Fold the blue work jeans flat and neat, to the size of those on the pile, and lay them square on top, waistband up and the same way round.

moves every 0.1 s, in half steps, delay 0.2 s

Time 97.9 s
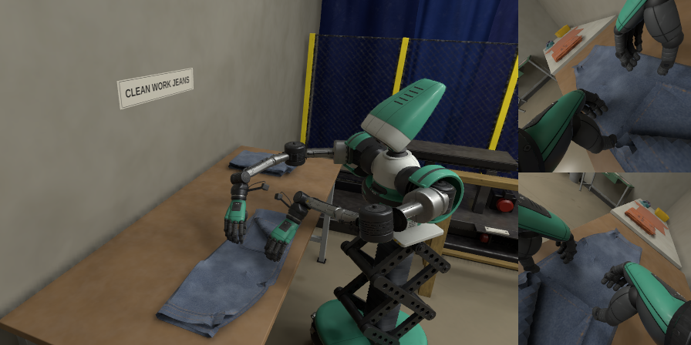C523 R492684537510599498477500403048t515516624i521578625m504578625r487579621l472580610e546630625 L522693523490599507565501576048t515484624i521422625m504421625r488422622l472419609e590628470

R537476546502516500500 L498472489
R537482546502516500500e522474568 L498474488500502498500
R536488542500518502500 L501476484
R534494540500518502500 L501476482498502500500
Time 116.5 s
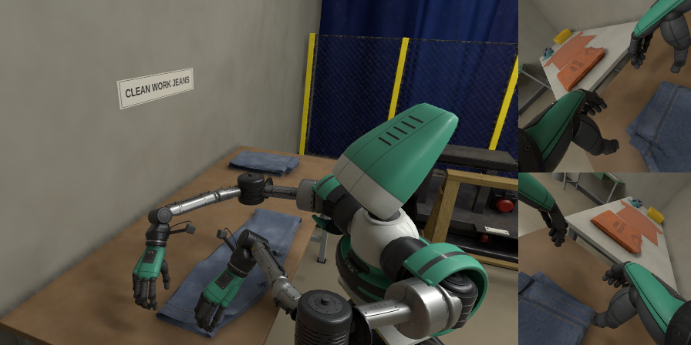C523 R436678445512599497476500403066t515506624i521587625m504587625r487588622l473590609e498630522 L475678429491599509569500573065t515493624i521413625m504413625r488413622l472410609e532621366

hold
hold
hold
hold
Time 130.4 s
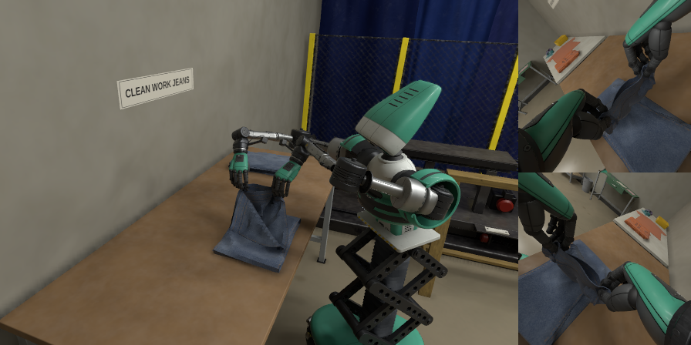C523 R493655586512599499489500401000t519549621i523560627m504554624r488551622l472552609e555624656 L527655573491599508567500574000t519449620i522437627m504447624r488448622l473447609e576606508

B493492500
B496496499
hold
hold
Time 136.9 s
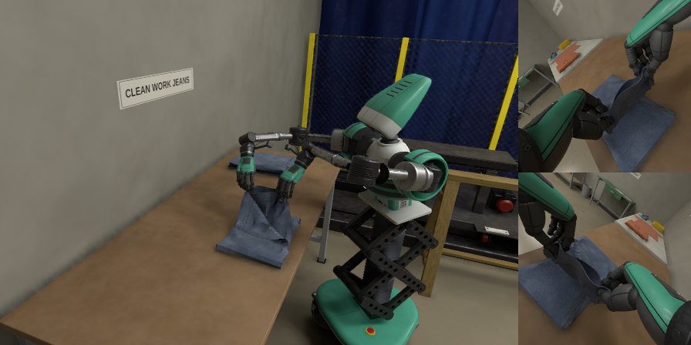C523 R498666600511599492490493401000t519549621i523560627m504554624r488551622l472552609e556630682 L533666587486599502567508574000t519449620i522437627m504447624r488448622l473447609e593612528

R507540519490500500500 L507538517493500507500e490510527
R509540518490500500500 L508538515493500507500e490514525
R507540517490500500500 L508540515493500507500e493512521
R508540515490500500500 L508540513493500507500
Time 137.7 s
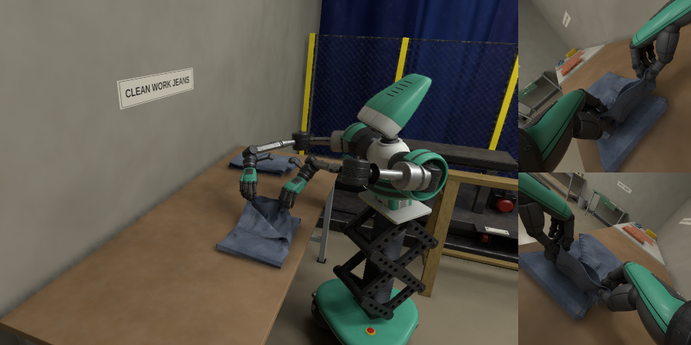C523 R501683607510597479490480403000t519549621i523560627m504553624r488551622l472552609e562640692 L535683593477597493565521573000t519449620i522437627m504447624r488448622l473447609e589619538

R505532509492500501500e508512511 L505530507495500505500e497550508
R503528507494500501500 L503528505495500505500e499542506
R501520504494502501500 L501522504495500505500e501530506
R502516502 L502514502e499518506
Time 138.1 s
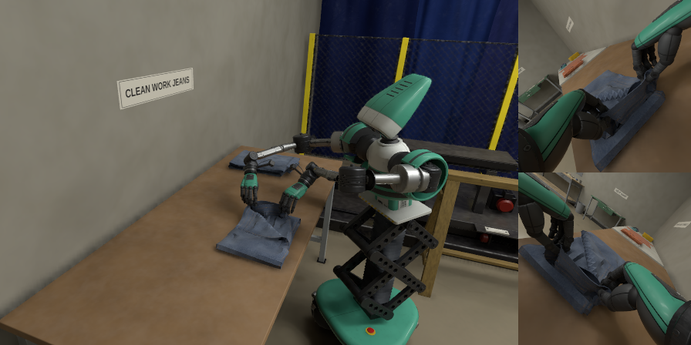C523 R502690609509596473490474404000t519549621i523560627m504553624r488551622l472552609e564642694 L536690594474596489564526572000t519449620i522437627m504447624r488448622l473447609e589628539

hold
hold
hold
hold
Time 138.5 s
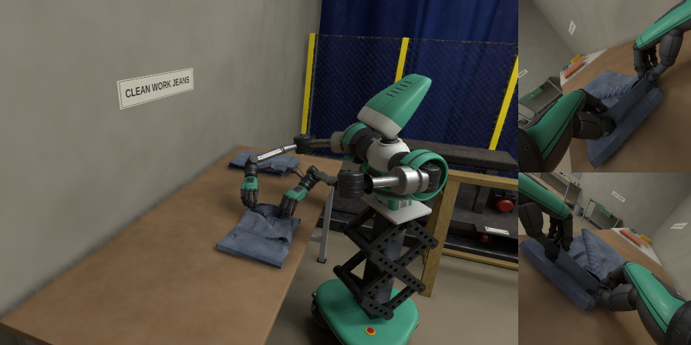C523 R502692609509595471489472405000t519549621i523560627m504553624r488551622l472552609e564644694 L536692595472595487564528571000t519449620i522437627m504447624r488448622l473447609e589631540

hold
L500502500
R502502500
hold
hold
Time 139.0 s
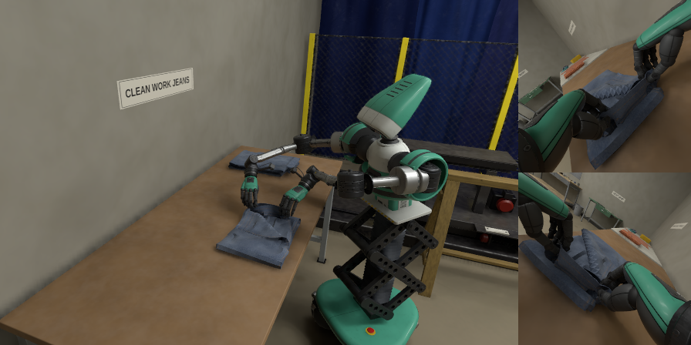C523 R502692609509595471489472405000t519549621i523560627m504553624r488551622l472552609e564644694 L536692595472595487564528572000t519449620i522437627m504447624r488448622l473447609e589631540

hold
R502502502 L502502502
R503504507498498500500 L503504507e501516504
R504506511496498501500 L504508511498500502500e501524508
R504508515496500501500 L506508515497500504500e502526512
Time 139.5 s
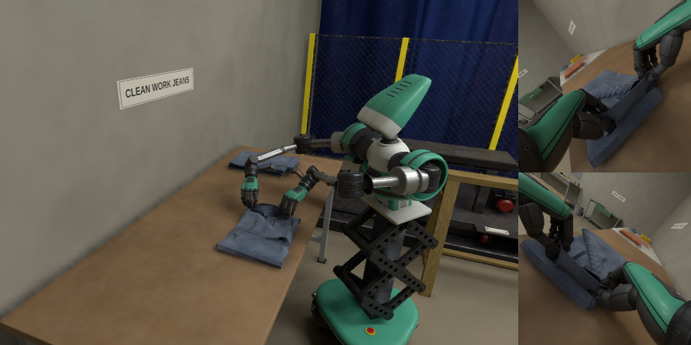C523 R503693609509595471490472405000t519549621i523560627m504553624r488551622l472552609e565644695 L536693595472595488564528571000t519449620i522437627m504447624r488448622l473447609e589632541

R506510513 L506508515497502504500e500524512
R504504511 L504506511e503520509
R503504507506500499500t497504498i498487495m500501500r499503500l500503500 L503506507503500496500t498500500i499514496m501499500r500497500l499497500e502522498
R501500504512500498500t496495501i498492497m500503501r499505500l500505500 L501500506509500491500t497509503i499509497m500497501r500495500l499494500e506520491
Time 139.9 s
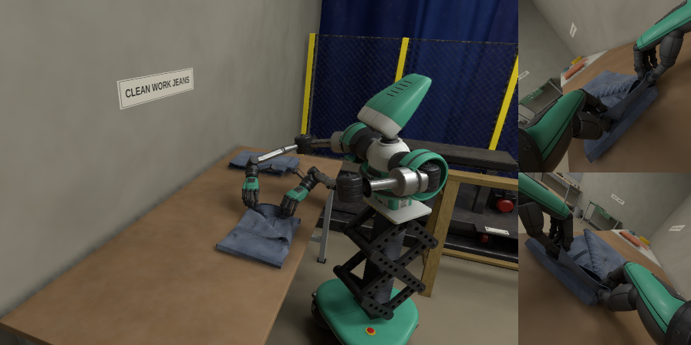C523 R504695612509595469490470405000t519549621i523560627m504553624r488551622l472552609e566644697 L537694598471595486564530571000t519449620i522437627m504447624r488448622l473447609e589637543

R504502503519500497500t496483503i499502498m500509502r500511500l500510500 L501502504514500486500t496521504i499499498m500489501r500492499l501492500
R502498502520500499500t496487503i499498499m500504502r500505500l500506500 L499498504516500486500t496516504i499504498m500495501r500494500l500494500e507518483
R504500503520500499500t498484502i500505499m500509501r500508500l501507500 L501500504516500486500t497517502i500496499m500492500r500491500l500492500
R504500503521500497500t499495501i500502500m500505501r500503500 L501500504514500488500t499507501i500498500m500497500r500495501l500495500
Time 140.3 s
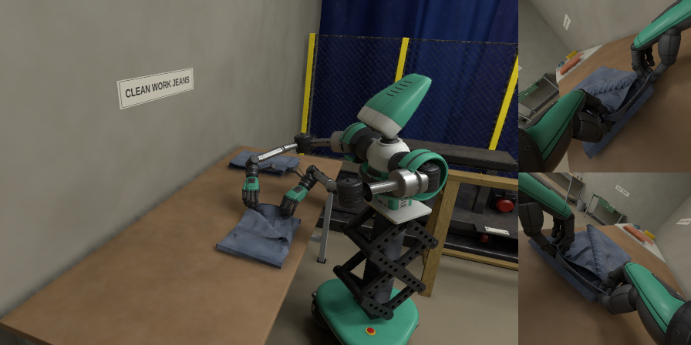C523 R504695613510597480489481402008t516536624i521560625m504559625r487560622l472561609e565642696 L538695599478597494566519573011t516465624i521439625m504439625r488441621l473439609e590640540

R504498503519500497500t500493500i500507500m500511500r500508500l500508500 L501500504514500488500t500508500i500492500m500492500r500491500l500491500
R503500505518500499500t500500499i500503500m500505500r500502500l500503500 L501500506514500488500t500501500i500497500m500497500r500497500l500497500
R504502511514500500500t500494499i500507500m500509499r500506500l500507500 L504500511509500491500t500505500i500493500m500493500r500493500l500493500
R507500517t500490500i500510500m501513499r500510500l500510500 L507500519505500495500t500509500i500489500m500490500r500490500l500490500
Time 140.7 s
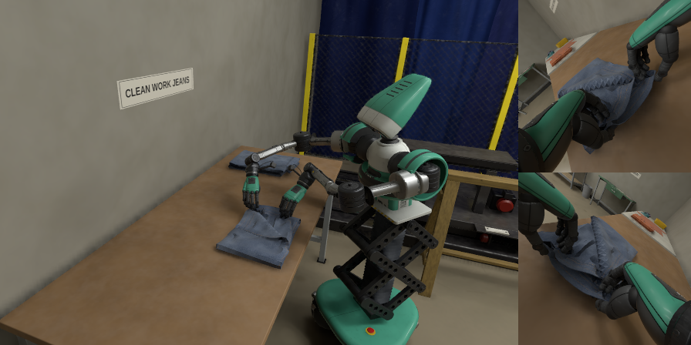C523 R505695615512599493489494401023t515529624i521565625m504568625r487566622l473567609e563639694 L538695600487599504567506574026t515474624i521433625m504433625r488433622l473431609e591643538

R510502524504500499500t500487500i500513500m501517499r500512500l500513500 L510502524503500496500t500510500i500489500m500489500r500489500l500489500
R510502526m501514499r500509500 L510502528502500498500m500493500
R510502526504500499500i500505500m500509500 L510502528504500499500
R510500526504500499500m500503500 L510500528505500497500
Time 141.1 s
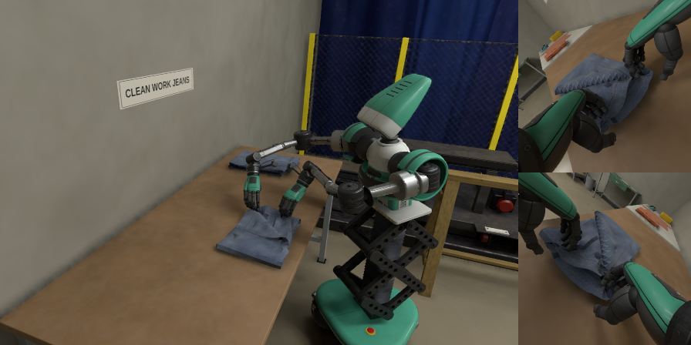C523 R506695619512599497489498401048t515517624i521577625m505584624r487577622l473580610e565639696 L540695605490599507567502574046t515483624i521422625m504422625r488422622l472420609e591644541

R510500524504498499500m500500501 L510500526505500497500
R510500526504500499500m500496501 L510498526503500496500
R509498522506500501500m499493501 L508496524503500496500
R509494522m499493500 L509490522
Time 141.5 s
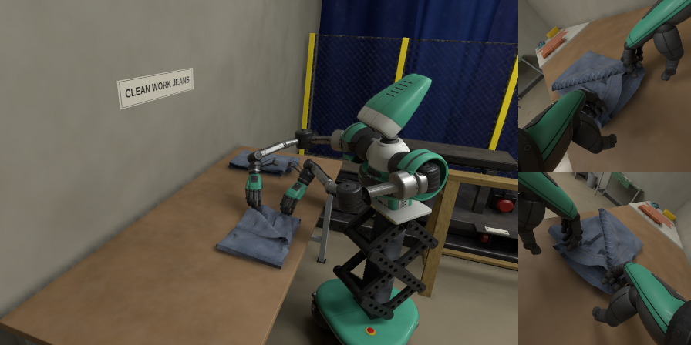C523 R509696625513599500489502401052t515515624i521578625m505585625r487579622l473581609e567638700 L542695611493599509567498574048t515484624i521422625m504421625r488421622l472419609e590645545

R507484517m500495500 L507480517
R508472515500500498500 L506466515e494480509
R504464513 L505462509500502500500e491466503
R503464509 L504464503500504502500e493458495
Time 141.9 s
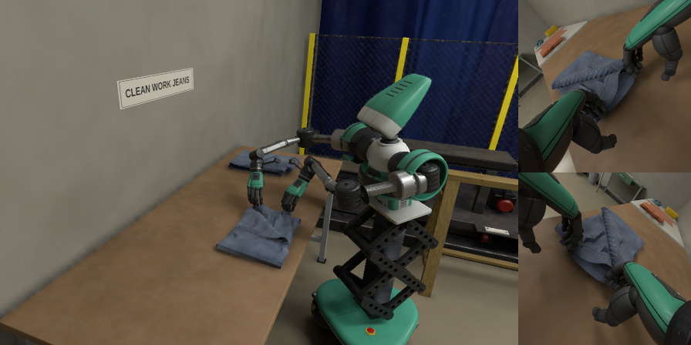C523 R510692629513599502489503401049t515515624i521578625m504579625r487579622l473581609e569636703 L544690615493599510567497574048t515484624i521422625m504421625r488421622l472419609e590643547

R497466504500502500500 L503468494500506502500e496466489
R494468499498504500500 L506470491500506502500e498474486
R490470498498504500500 L506474485498506500500e497472481
R488470498498504502500 L507474481498506500500e498464477
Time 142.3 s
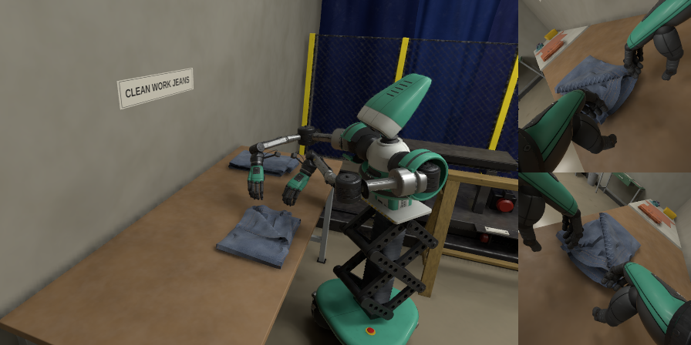C523 R509685629513599501487502401048t515515624i521578625m504579625r487579622l473581609e569634704 L545684614492599510570498572048t515484624i521422625m504421625r488421622l472419609e589636546

R486474496498504502500 L507476479498506500500e500470474
R487476494498504500500 L508476477e502480474
R485478494498504500500 L506480475498504502500e504486472
R483478493 L504482472498504502500e505476470
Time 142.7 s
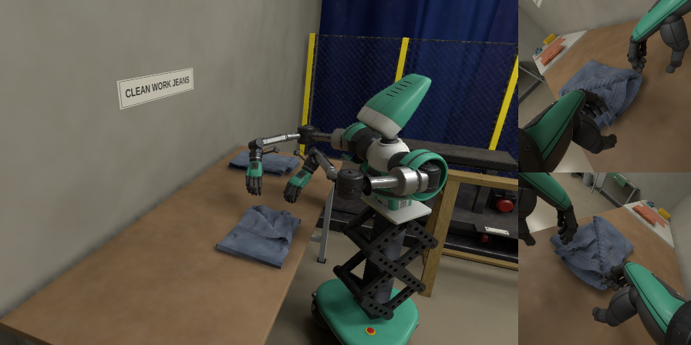C523 R507680628512599499485501401048t515515624i521578625m504579625r487579622l473581609e568633703 L546680610492599510572499569048t515484624i521422625m504421625r488421622l472419609e589631541

R483480491498504500500 L504484474500504500500e506470473
R487486492 L506488477500504500500e506474475
R493490495 L504492486e504484486
hold
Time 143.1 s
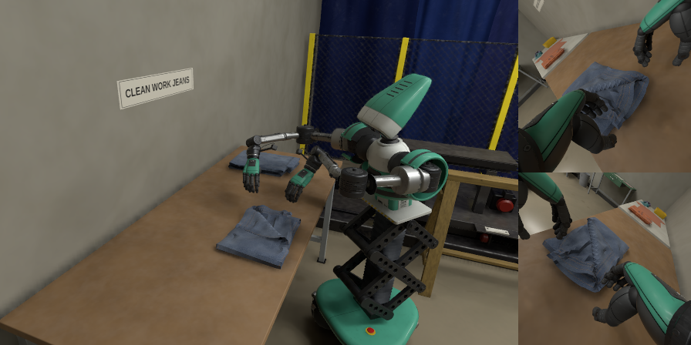C523 R504677627513599498482500402048t515515624i521578625m504579625r487579622l473581609e567632700 L546676605492599509574500567048t515484624i521422625m504421625r488421622l472419609e590626535

hold
hold
R496500489502504502500 L504498490
R492498476502506502500 L507496479
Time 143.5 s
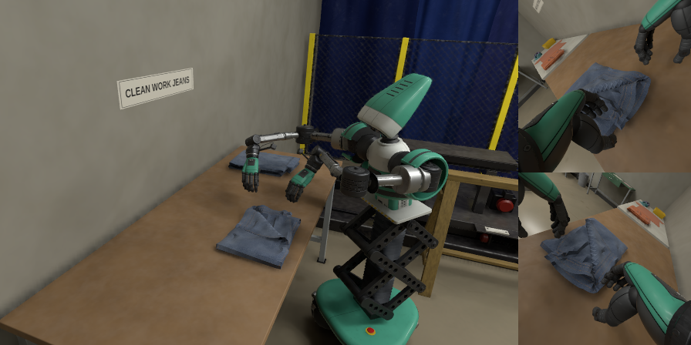C523 R503676627513599498482500402048t515515624i521578625m504579625r487579622l473581609e566632700 L547676604492599509574500567048t515484624i521422625m504421625r488421622l472419609e590625534

R488498464502508500500 L511494469
R486500459502510500500 L512494465498502498500
R487502455502512502500 L512494461
R487500455502512502500 L513492459
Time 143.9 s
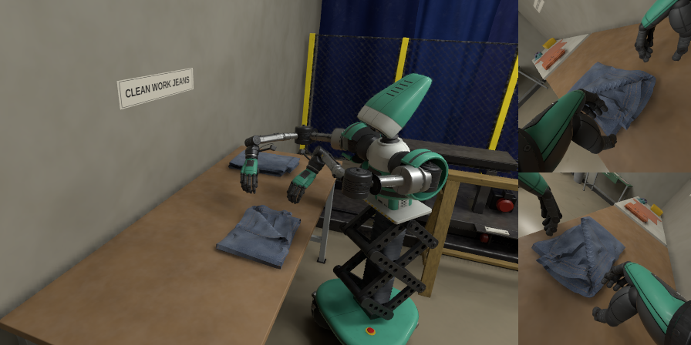C523 R501676619512599498476501403048t515515624i521578625m504578625r487579622l473581609e564632696 L549675598492599509575500566048t515484624i521422625m504421625r488421622l472419609e592625529

R485500451502514502500e482492471 L515492456500502500500e517488456
R484502447502514502500 L515492454e521474455
R485502443502514502500 L518492450498502498500e523468455
R485500443502514502500 L516490450498502498500e528472454
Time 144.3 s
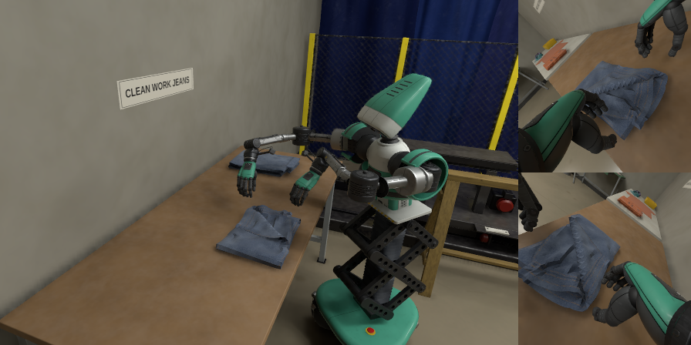C523 R498677611511599499468502405048t515515624i521578625m504578625r487579622l473581609e560631690 L551674590492599509576500565048t515484624i521422625m504421625r488421622l472419609e595622520

R487502443502516502500 L516492450498502498500e530484452
R487500443502516502500 L516490450
R487506443504518501500 L518492450498502498500
R487506443504518503500 L518490450498504500500
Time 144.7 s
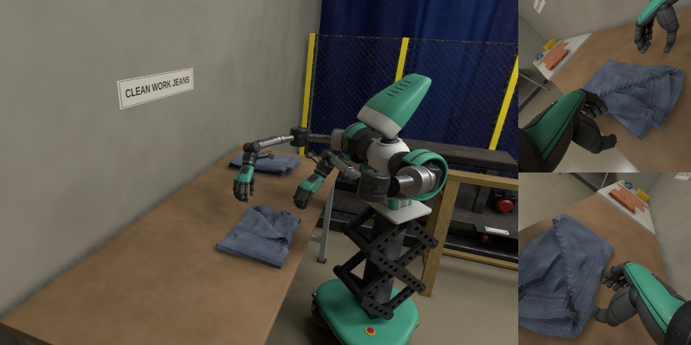C523 R495677599510599499458503409048t515515624i521578625m504578625r487579622l473581609e556630682 L554672580493599508576500564048t515484624i521422625m504421625r488421622l472419609e601618511

R489508444504520503500 L516492452
R490510446504520503500 L516492452500502500500
R492510448502518502500 L515492456500502498500
R493512452502516502500 L515492458
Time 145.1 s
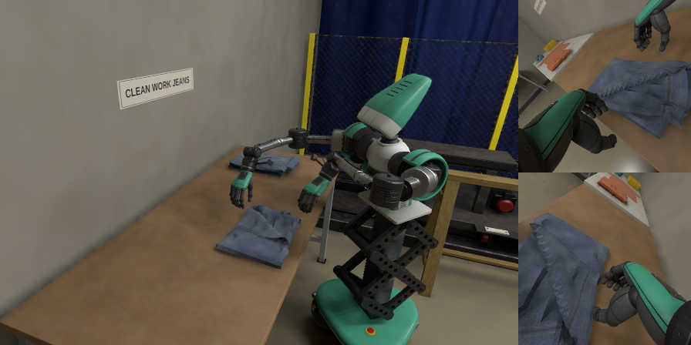C523 R492679587509600500446505416048t515515624i521578625m504578625r487579622l473581609e554630672 L558671570493599507578501563048t515484624i521422625m504421625r488421622l472419609e609618501

R495512455502516500500 L514492462498502498500e535492471
R496512459504514501500 L512492465e532492475
R498510463502512502500 L511494469e530496476
R498510471502510502500 L510498475e525500480
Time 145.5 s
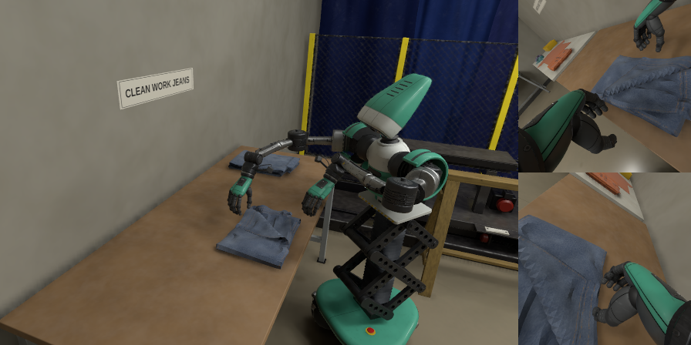C523 R491682577509600501436507423048t515515624i521578625m504578625r487579622l473581609e552630664 L561669561494600507579500562048t515484624i521422625m504421625r488421622l472419609e616617495

R497504483 L506498485
R499500494500504500500
R500500500500502500500
hold
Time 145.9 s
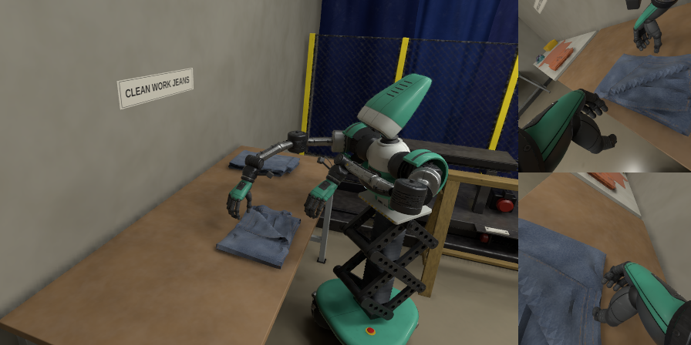C523 R490683574509600501433507426048t515515624i521578625m504578625r487579622l473581609e552630660 L562669558495600507579500562048t515484624i521422625m504421625r488421622l472419609e620617492

hold
hold
R503504496500498500500
R503510494498496502500
R503516492498494502500
